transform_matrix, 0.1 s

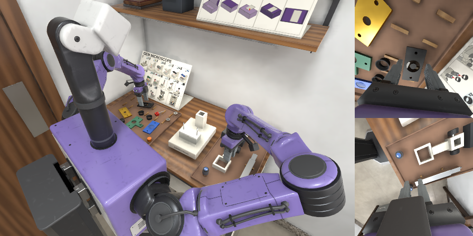R 450 -170 172, 0 0 -100, 100 0 0, 22. L 531 542 42, 3 -11 -99, 91 42 -2, 58. Base. Camera -64 -403 812, 53 55 -64, 72 -69 0
right matrix: -0.002 1.000 0.000 0.450 1.000 0.002 -0.001 -0.170 -0.001 0.000 -1.000 0.172; gripper: 0.022
left matrix: -0.424 0.905 0.032 0.531 0.899 0.425 -0.106 0.542 -0.110 -0.016 -0.994 0.042; gripper: 0.058
base: 0.000 0.000 0.000

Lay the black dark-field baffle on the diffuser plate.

left matrix: -0.423 0.905 0.034 0.531 0.899 0.424 -0.106 0.540 -0.111 -0.014 -0.994 0.027
